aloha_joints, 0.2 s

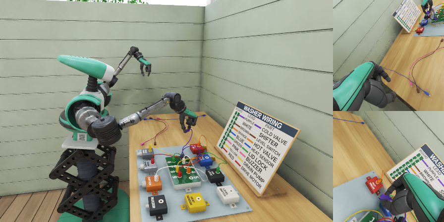R joints 103 68 -77 97 89 -68 4, 578 -302 176, 2 -2 -100, 91 42 1, 3, tips 16 33 124, 16 57 126, 7 45 63, -10 42 56, -22 42 51. L joints 135 78 -76 91 109 -101 -8, 423 386 380, 0 -1 -100, -85 52 0, 16, tips 15 -25 124, 16 -68 125, 7 -43 74, -10 -40 65, -21 -39 60. Torso joints 204. Base. Camera 298 -1207 594, 17 93 -32, 98 -18 0
[2.356, 1.355, -1.322, 1.589, 1.910, -1.769, -0.136, 0.16, 0.015, -0.025, 0.124, 0.016, -0.068, 0.125, 0.007, -0.043, 0.074, -0.010, -0.040, 0.065, -0.021, -0.039, 0.060, 1.795, 1.192, -1.347, 1.685, 1.553, -1.184, 0.069, 0.03, 0.016, 0.033, 0.124, 0.016, 0.057, 0.126, 0.007, 0.045, 0.063, -0.010, 0.042, 0.056, -0.022, 0.042, 0.051, 0.204, 0.000, 0.000, 0.000]

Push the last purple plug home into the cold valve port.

[2.355, 1.355, -1.323, 1.587, 1.909, -1.769, -0.137, 0.16, 0.016, -0.026, 0.124, 0.015, -0.069, 0.125, 0.006, -0.043, 0.074, -0.010, -0.040, 0.065, -0.021, -0.039, 0.060, 1.756, 1.171, -1.330, 1.541, 1.601, -1.152, -0.329, 0.00, 0.017, 0.048, 0.119, 0.018, 0.042, 0.120, 0.007, 0.045, 0.063, -0.010, 0.044, 0.056, -0.022, 0.042, 0.050, 0.204, 0.000, 0.000, 0.000]
